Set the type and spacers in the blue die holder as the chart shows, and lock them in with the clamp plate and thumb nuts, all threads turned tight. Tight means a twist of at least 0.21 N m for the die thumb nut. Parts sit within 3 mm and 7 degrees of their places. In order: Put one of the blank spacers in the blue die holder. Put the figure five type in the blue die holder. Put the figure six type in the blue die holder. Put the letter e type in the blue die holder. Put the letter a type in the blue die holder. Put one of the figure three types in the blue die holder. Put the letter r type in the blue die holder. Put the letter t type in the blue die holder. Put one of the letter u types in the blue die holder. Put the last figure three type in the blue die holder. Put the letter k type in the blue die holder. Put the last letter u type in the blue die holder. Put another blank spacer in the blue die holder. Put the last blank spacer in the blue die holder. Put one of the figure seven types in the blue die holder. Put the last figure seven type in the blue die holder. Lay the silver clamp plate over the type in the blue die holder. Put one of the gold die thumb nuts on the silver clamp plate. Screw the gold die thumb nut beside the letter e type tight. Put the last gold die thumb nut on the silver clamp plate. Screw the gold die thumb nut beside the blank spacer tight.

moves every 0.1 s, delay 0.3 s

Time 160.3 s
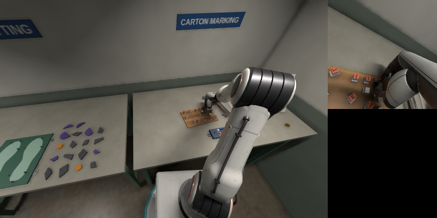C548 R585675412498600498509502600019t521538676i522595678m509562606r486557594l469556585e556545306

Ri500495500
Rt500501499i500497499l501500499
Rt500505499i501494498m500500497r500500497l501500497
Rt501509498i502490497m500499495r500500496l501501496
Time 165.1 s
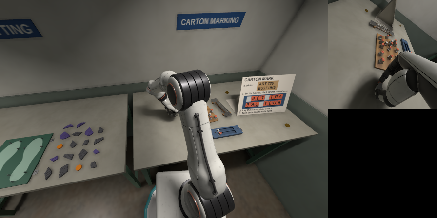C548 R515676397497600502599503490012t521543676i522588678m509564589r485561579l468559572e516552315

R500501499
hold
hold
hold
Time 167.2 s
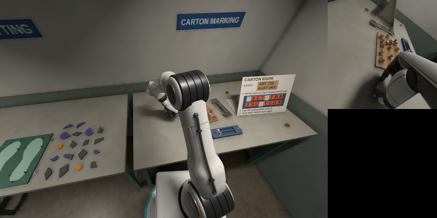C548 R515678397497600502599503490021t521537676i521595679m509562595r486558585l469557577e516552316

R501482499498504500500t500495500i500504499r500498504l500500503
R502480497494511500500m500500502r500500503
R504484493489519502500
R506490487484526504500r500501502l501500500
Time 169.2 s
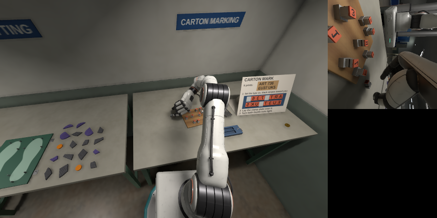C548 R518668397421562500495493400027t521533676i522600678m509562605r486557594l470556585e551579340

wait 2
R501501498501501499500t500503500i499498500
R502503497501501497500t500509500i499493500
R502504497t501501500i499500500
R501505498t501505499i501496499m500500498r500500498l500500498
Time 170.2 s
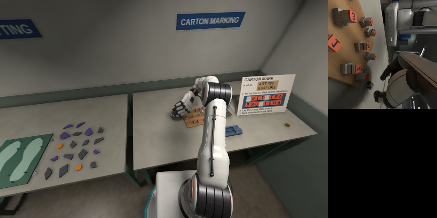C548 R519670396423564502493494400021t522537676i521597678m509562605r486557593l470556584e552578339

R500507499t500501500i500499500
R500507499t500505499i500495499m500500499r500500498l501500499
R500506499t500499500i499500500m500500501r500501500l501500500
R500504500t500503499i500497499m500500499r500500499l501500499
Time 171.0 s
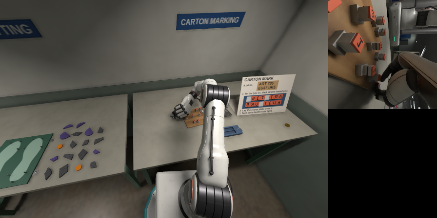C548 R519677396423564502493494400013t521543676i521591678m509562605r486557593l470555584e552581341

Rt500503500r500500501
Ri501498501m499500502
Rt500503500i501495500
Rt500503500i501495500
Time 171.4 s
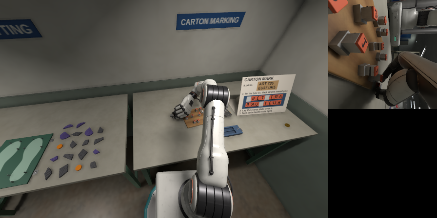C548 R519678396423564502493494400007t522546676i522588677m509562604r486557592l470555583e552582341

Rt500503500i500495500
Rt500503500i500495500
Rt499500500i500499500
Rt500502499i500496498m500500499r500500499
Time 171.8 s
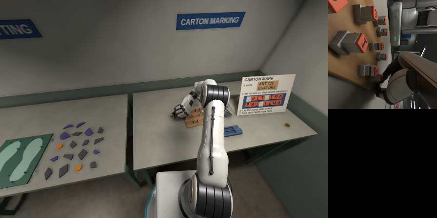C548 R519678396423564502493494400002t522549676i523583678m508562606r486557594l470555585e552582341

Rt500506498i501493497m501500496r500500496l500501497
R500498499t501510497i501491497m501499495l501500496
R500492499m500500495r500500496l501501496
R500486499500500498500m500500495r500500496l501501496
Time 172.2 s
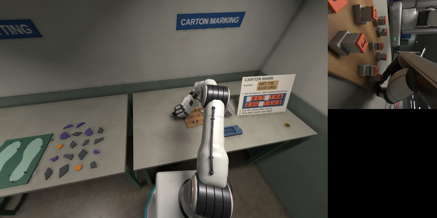C548 R519678396423564502493494400001t521549677i523581678m508562606r486557594l470555585e552582341

R498484499500500491500m500500495r500500496
R495486499500500484500m500500496r500500496l500501497
R492489499499499479500m500500496r500501496l500501497
R492491500499499475500m500500496r500501496l500501497
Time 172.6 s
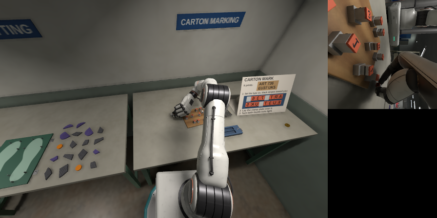C548 R519675396425566502492494400000t522550676i523580678m509562599r486557588l470557579e550577339

R491493500500499473500
R491494499500499474500m500500496r499501497l500501497
R491495499500499474500
R490496500500499474500m500501497r499502498l500501498
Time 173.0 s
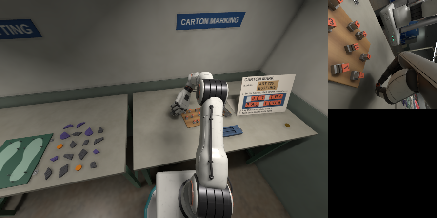C548 R517672396447585501492496400000t521550676i523580678m509562595r486558584l470558576e543571336

R490498500500500474500
R490499499500500474500m500502498r500502498
R490500499500499474500
R490501500500499474500
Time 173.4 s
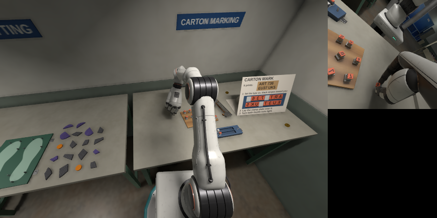C548 R515671397484599501492500400000t521550676i523580678m509562591r486559581l469559573e532568334

R490502500500500474500
R491503499500500475500
R492504499500499476500
R493505499501499479500
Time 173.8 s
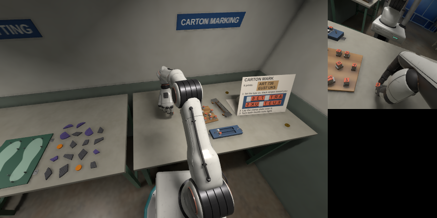C548 R513671397524597501494503400000t521550676i523580678m509564589r486560580l469559572e519573335

R496506499501500485500
R500506499500500492500
R501505499
R501501499500500499500
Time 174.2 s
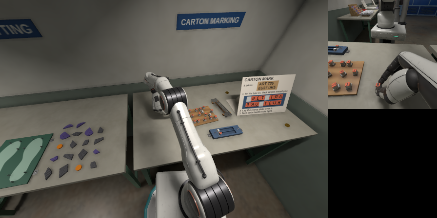C548 R511671397557582503496506400000t521550676i523580678m509564589r486560580l469559572e508584338

hold
hold
hold
hold
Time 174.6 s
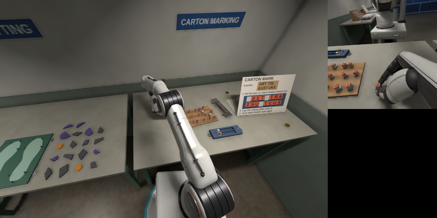C548 R511673397563578503496506400000t521550676i523580678m509564589r486560580l469559572e506589339

hold
R502499498
hold
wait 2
R501492500
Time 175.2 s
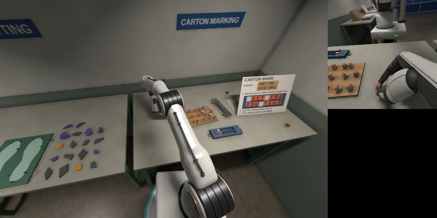C548 R511673396563578502496506400000t521550676i523580678m509564589r486560580l469559572e506588339

R502485499500499500500
R503479497500495500500
R505478496500490500500
R508482494501481502500
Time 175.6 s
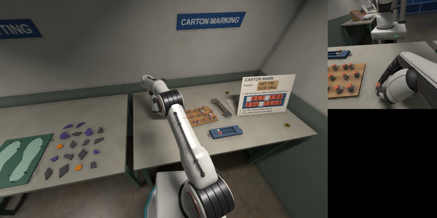C548 R511671397563578503497506400000t521550676i523580678m509564589r486560580l469559572e506588339

R512488492501474503500
R515491491501470504500
R518492491501468506500
R521492491500467507500
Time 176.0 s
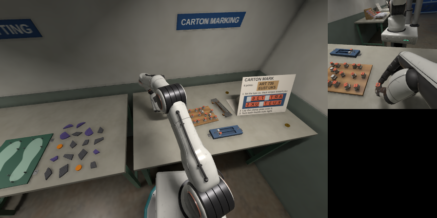C548 R514664396559579517519507402000t521550676i523580678m509564589r486560580l469559572e506575332

R523492491499467508500
R524492491497466509500
R526492492496466509500
R527493492495465509500
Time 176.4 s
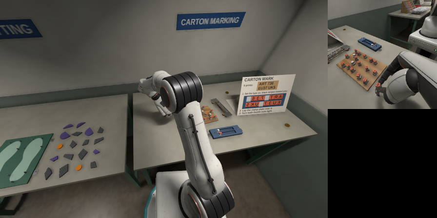C548 R521661394537583542562512422000t521550676i523580678m509564589r486560580l469559572e511553315

R528494493494466508500
R528494493494467507500
R528495494493467506500
R527495494493470504500
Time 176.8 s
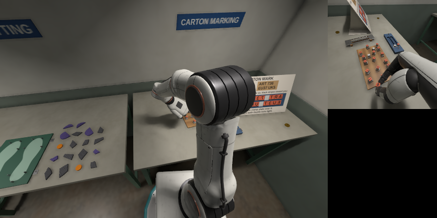C548 R529659392500588547591520463000t521550676i523580678m509564589r486560580l469559572e525538294

R524495495494473503500
R522496496495475503500
R521497495496477501500
R521497495496478500500
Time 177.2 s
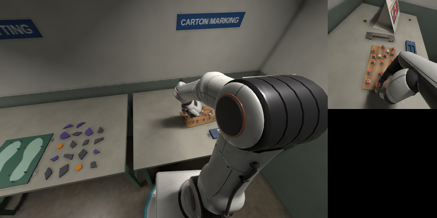C548 R539657389472591531596527507000t521550676i523580678m509564589r486560580l469559572e535533279

R521497495496479500500
R521498495497479500500
R521498494498479500500
R520498493499479500500
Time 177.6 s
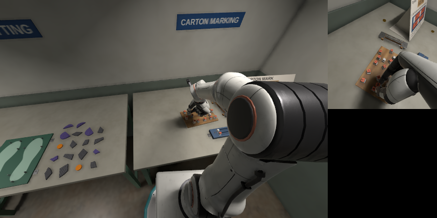C548 R547656387462592512587531538000t521550676i523580678m509564589r486560580l469559572e538532275

R520498493499479500500
R522499492500479500500
R522500491502480500500
R521500490502481501500
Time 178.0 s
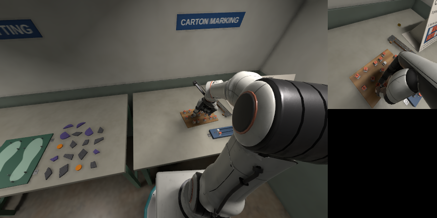C548 R556656384460592497571533563000t521550676i523580678m509564589r486560580l469559572e540532275

R522500489503482501500
R523501489505482502500
R523502489505482503500
R525502489506483505500
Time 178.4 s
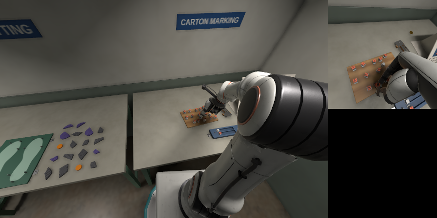C548 R566656379462591487548532582000t521550676i523580678m509564589r486560580l469559572e543533277

R526502488507484507500
R528503486508484508500
R533506485509484511500
R537508483510485515500
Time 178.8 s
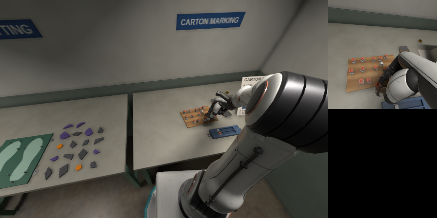C548 R576657375460590484523526594000t521550676i523580678m509564589r486560580l469559572e549534280

R540511482510487517500
R540513482508490517500
R531514485505493514500
R520514489502496509500
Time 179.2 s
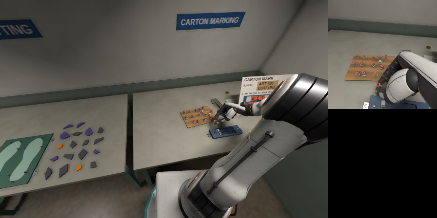C548 R591659369448584487497513599000t521550676i523580678m509564589r486560580l469559572e564540288

R508509495
R502503498500500501500
R499499499500500500500
hold
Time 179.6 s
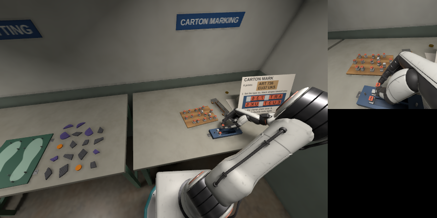C548 R602664364435575488487504599000t521550676i523580678m509564589r486560580l469559572e584552294

hold
hold
hold
R498500500
R497500500
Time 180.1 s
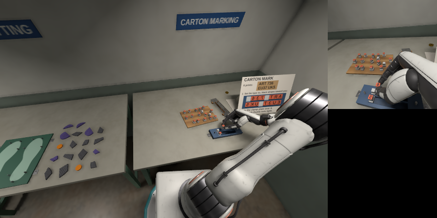C548 R602664363435575488487504599000t521550676i523580678m509564589r486560580l469559572e585553294

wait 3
R499500499
R498502498
R497503497499501500500
R496504497
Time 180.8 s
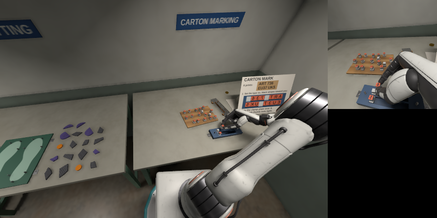C548 R602665364435575488487505599000t521550676i523580678m509564589r486560580l469559572e585553294

R497504497
R498505498
R499505499
R499505500
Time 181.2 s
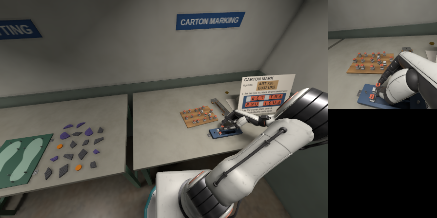C548 R601666363435575488487505599000t521550676i523580678m509564589r486560580l469559572e585553294

R499505500
R499504499
R500503499
R500503500
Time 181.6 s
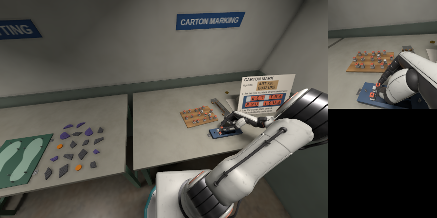C548 R601668362435575488487505599000t521550676i523580678m509564589r486560580l469559572e586553294

R498504501
R498504501
R499503500
R500502499
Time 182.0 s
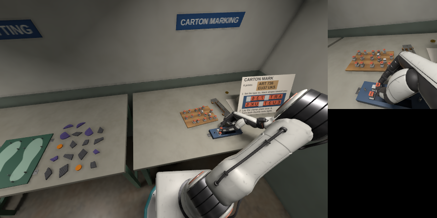C548 R601670362435575488487506599000t521550676i523580678m509564589r486560580l469559572e587554295

R499501499
Rt501506499i501496499
Rt500501500i500499500
Rt500499500i500501500
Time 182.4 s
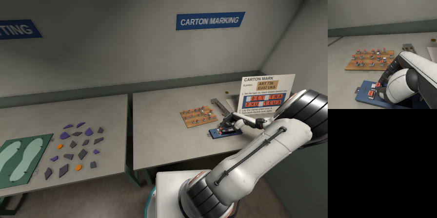C548 R601672363435575487487506599000t522550676i523580678m509564589r486560580l469559572e587555296

Rt500498500i500501500
Rt500498500i500502500
hold
hold
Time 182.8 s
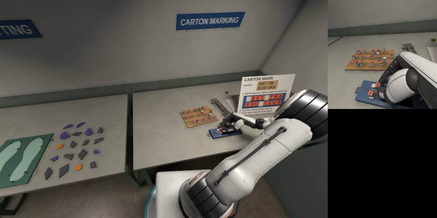C548 R600672363435575488487505599002t522550676i523581678m509564589r486560580l469559572e587555296

Ri499502500m500500503r500498503l500499502
Ri499502500m500498509r500497509l501497507
Ri499502500m500499506r500500507l500499506
Ri500501500m499498509r500499504l500499503
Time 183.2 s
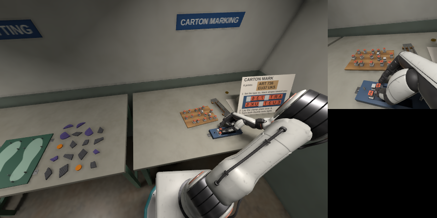C548 R600672363435575488487505599005t521548676i523583678m509564589r486560580l469559572e587555296

Rm499501505r500500503l501498504
Rm499502505l501498504
R499497499m500500503r500501505l501499505
R499491499m500500503r500500503
